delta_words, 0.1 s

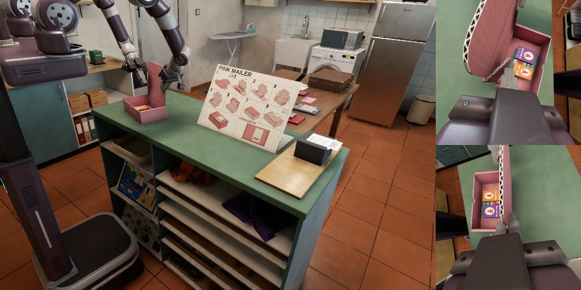R -241 395 1221, -47 76 45, 69 1 72, 7. L -364 409 1331, 47 77 -43, -68 0 -73, 0. Base. Camera 551, 2 50 87, 100 -4 0

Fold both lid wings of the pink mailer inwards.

R left 1 tipaway 0 close 7 L right 0 B500500500
